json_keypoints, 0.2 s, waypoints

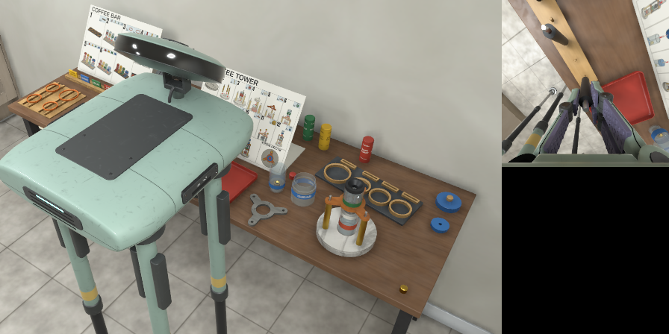R 407 264 149, 0 0 -100, 87 -50 0, 18. Base. Camera -608 -697 1253, 63 40 -66, 55 -83 2
{"arm": {"points": [406.7, 263.7, 269.1, 390.7, 273.0, 149.0, 423.6, 254.2, 149.1]}, "base": [0.0, 0.0, 0.000]}

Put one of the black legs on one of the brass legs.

{"arm": {"points": [412.7, 243.8, 301.1, 399.3, 251.5, 181.0, 426.9, 235.7, 181.1]}}
